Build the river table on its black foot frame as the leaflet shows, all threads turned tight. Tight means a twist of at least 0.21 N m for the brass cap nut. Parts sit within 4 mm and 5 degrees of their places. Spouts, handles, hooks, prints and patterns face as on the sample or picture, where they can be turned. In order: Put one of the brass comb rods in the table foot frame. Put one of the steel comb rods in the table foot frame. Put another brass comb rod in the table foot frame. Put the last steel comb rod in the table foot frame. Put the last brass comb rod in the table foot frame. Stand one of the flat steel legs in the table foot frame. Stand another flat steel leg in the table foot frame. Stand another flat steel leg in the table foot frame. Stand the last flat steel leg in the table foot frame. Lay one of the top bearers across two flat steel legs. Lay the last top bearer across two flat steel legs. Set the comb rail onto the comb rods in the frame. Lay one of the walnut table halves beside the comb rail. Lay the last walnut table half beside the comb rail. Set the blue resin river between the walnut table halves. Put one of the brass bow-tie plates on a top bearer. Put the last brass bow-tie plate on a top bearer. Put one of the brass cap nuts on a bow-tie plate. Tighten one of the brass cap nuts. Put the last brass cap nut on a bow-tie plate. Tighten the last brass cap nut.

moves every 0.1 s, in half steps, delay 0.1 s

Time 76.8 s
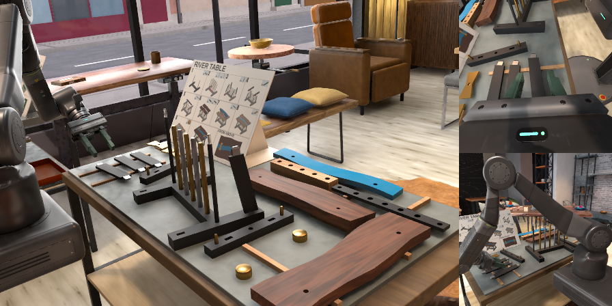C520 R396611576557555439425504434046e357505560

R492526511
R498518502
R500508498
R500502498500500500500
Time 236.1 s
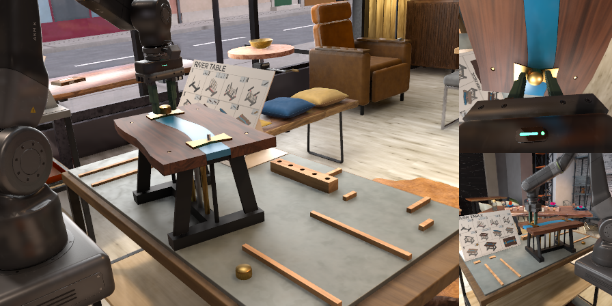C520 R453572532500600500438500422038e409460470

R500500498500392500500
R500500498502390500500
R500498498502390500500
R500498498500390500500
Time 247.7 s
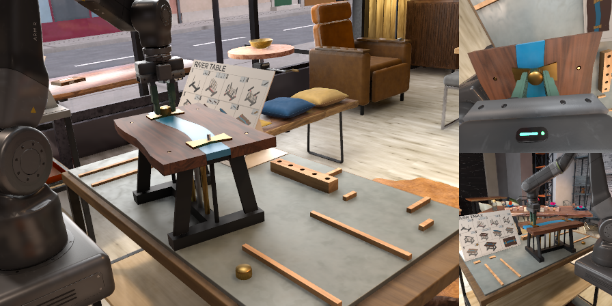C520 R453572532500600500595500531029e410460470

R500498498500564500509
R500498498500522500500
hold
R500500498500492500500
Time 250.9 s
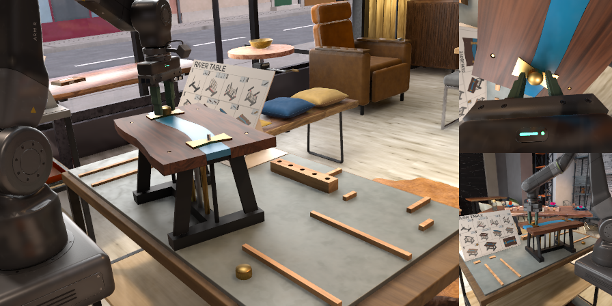C520 R453572532500600500447500415038e410460470

hold
hold
hold
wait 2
R500498498500544500500
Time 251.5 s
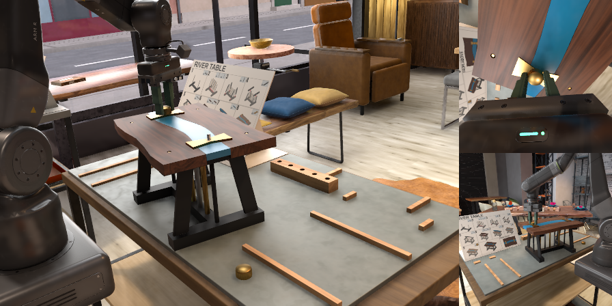C520 R453572532500600500447500415030e410460470

R500498498500588500500
R500498498500600500500
R500498498500600500500
R500498498500602500500
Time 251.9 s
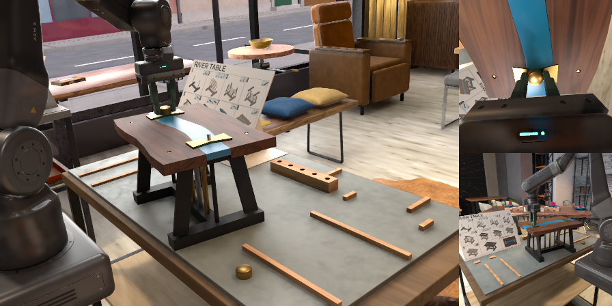C520 R453572532500600500405500470030e410460470

R500498498500602500500
R500498498500602500500
R500498498500602500500
R500498498500602500500
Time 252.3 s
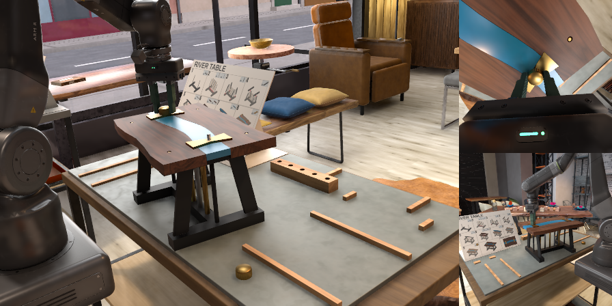C520 R453572532500600500411500546030e409460470

R500498498500602500500
R500498498500602500500
R500498498500602500500
R500498498500602500500
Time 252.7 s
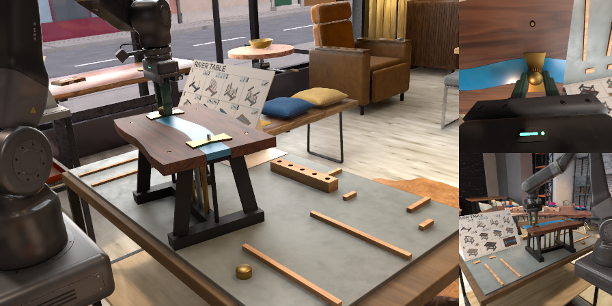C520 R453572532500600500469500595030e409460470

R500498498500602500500
R500498498500604500500
R500498498500604500500
R500498498500604500500
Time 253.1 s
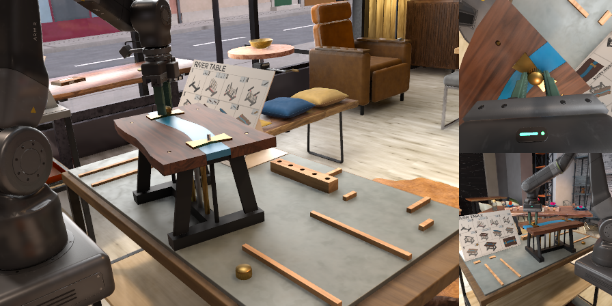C520 R453572532500600500543500590030e410460470

R500498498500604500500
R500498498502606500500
R500498498502600500500
R500498498500562500500
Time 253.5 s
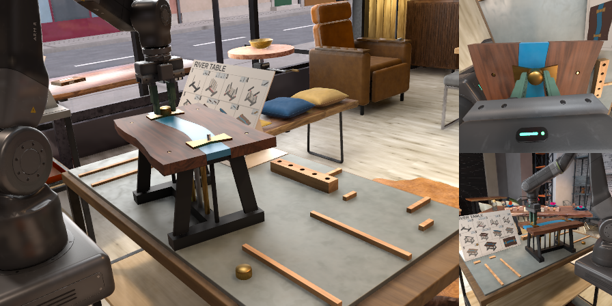C520 R453572532500600500594500535031e409460470

R500498498500522500500
hold
hold
R500498498500500500510
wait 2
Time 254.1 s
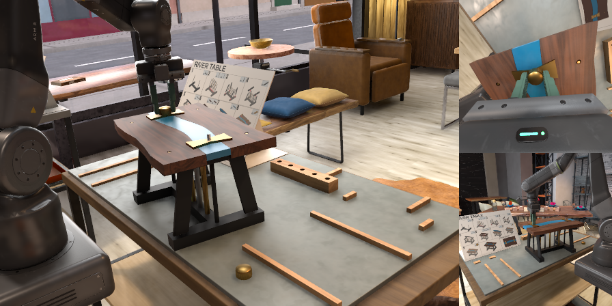C520 R453572532500600500596500526030e410460470

hold
hold
R500500498
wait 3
R500482498
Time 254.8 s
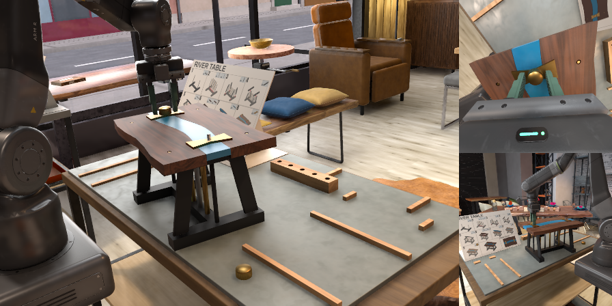C520 R453572532500600500596500526040e410460470

R501466494500500500506
R507460479500498500500
R514462463500494500500
R525470439500482500500
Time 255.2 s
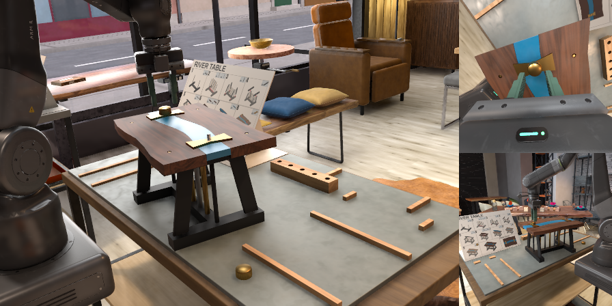C520 R454566529500600500596500528043e408459466

R532478422500468500500
R538482409500450500500
R540484407500432500500
R538488407500418500500
